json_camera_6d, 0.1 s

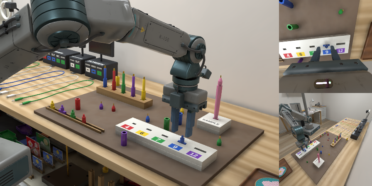R 115 100 901, -3 94 33, 76 24 -61, 34. Camera 1281, 3 -94 -35
{"arm": {"position": [0.115, 0.100, 0.901], "rotation": [0.654, -0.232, 0.720, 0.756, 0.238, -0.609], "gripper": 0.034}}

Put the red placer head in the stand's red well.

{"arm": {"position": [0.081, 0.076, 0.911], "rotation": [0.654, -0.231, 0.721, 0.756, 0.239, -0.609], "gripper": 0.034}}
